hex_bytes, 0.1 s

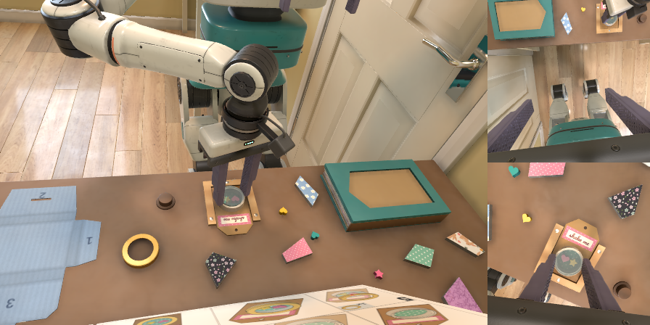R 40 478 382, 0 100 0, -88 0 -48, 47. L 167 198 617, 0 100 0, -96 0 -27, 128. Camera 509, 9 71 69, 99 -13 0

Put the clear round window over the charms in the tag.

80080080080080080083F800800800800800800000
